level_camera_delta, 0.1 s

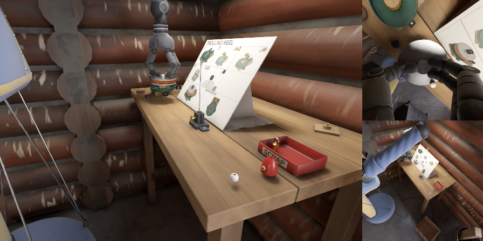R -83 129 873, 0 100 0, 91 0 -41, 21, tips 0 -22 158, 15 21 161, -15 22 161. Base. Camera 1083, 0 36 93, 100 0 0

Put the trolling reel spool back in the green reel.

R490482545500481500485t500516492i500484492m500485493 B500500500
